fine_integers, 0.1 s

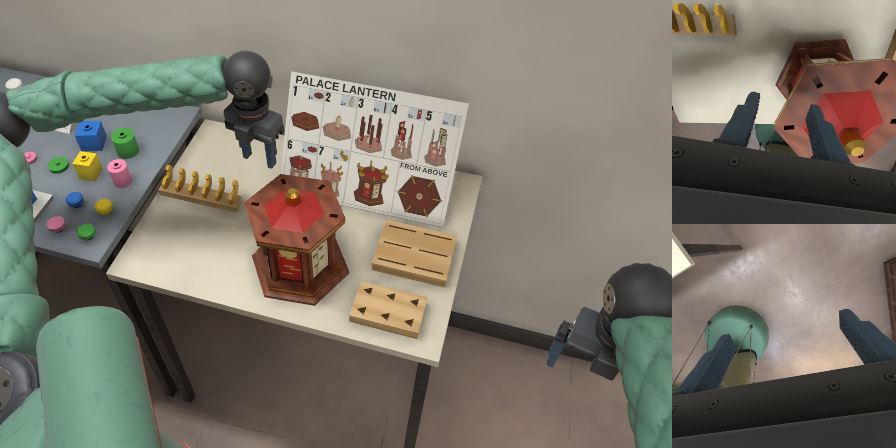R 510 -536 340, 0 0 -100, 0 -100 0, 110. L 705 198 268, 0 -1 -100, 2 -100 1, 50. Base. Camera -48 -439 1236, 54 33 -78, 50 -87 -2
51036,-53591,34027,-31409,5,33,11000,70535,19817,26825,31346,254,-71,5012,0,0,0

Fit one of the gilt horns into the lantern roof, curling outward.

51005,-53680,33990,-31394,6,34,11000,72299,24640,24508,31426,941,-41,2212,-5,1,6
